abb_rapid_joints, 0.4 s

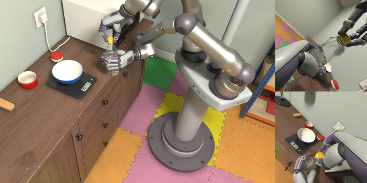R joints -29 27 98 -60 62 92, 563 -152 249, 0 0 -100, 82 -58 0, 21, tips 19 32 137, 24 69 139, 5 70 138, -11 28 71. L joints -50 70 89 55 -78 50, 587 -171 134, 83 -55 -4, -55 -83 -3, 14, tips 16 -36 134, 24 -70 136, 5 -63 135, -13 -70 131. Camera 908 775 997, -33 -58 -75, -91 41 9
T_ROB_R: MoveAbsJ [-29.0,26.7,98.1,-59.9,61.7,92.2], vmax, fine, tool0;
T_ROB_R: g_MoveTo 20.7;
T_ROB_R: Set_thumb [19.3,32.2,136.5];
T_ROB_R: Set_index [24.0,68.8,138.6];
T_ROB_R: Set_middle [5.5,70.2,138.0];
T_ROB_R: Set_ring [-11.0,27.8,70.6];
T_ROB_L: MoveAbsJ [-49.5,70.5,88.6,54.8,-78.0,50.0], vmax, fine, tool0;
T_ROB_L: g_MoveTo 14.0;
T_ROB_L: Set_thumb [15.9,-36.2,134.4];
T_ROB_L: Set_index [24.2,-70.4,135.7];
T_ROB_L: Set_middle [5.5,-63.2,134.7];
T_ROB_L: Set_ring [-13.5,-69.5,131.1];

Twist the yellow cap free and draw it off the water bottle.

T_ROB_R: MoveAbsJ [-28.8,26.2,98.7,-60.5,60.6,91.4], vmax, fine, tool0;
T_ROB_R: g_MoveTo 5.4;
T_ROB_R: Set_thumb [14.3,73.9,116.7];
T_ROB_R: Set_index [22.0,42.8,127.6];
T_ROB_R: Set_middle [5.5,49.1,126.0];
T_ROB_R: Set_ring [-10.9,27.9,70.7];
T_ROB_L: MoveAbsJ [-49.5,70.0,89.3,54.4,-77.7,50.2], vmax, fine, tool0;
T_ROB_L: g_MoveTo 0.4;
T_ROB_L: Set_thumb [19.8,-52.8,129.6];
T_ROB_L: Set_index [24.5,-58.1,132.2];
T_ROB_L: Set_middle [5.5,-61.2,135.0];
T_ROB_L: Set_ring [-14.4,-65.8,130.5];
